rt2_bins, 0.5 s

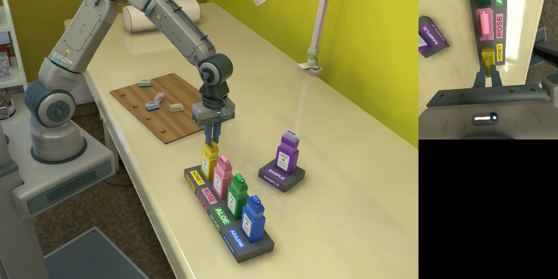R 356 -359 165, 0 0 -100, -94 34 0, 12. Base. Camera -377 -1025 886, 59 55 -59, 70 -71 4

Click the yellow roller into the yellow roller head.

0 128 128 130 128 128 128 186 128 128 128
